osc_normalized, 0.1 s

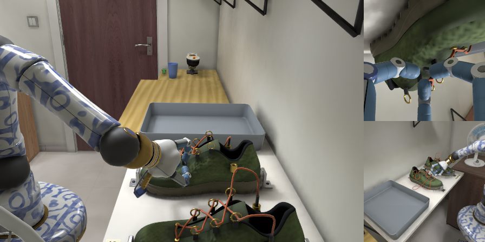R 535 46 1170, 37 76 -54, -51 65 57, 15, tips 0 -15 132, 14 8 132, -13 7 133. Base. Camera 642 -643 1567, -15 92 -37, 99 17 1

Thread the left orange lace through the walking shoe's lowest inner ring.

[0.014, 0.026, -0.018, -0.037, -0.070, 0.013, 0.80, 0.000, 0.000, 0.000, 0.000, 0.000, 0.000, 0.000, 0.000, 0.000, 0.000, 0.000, 0.000]
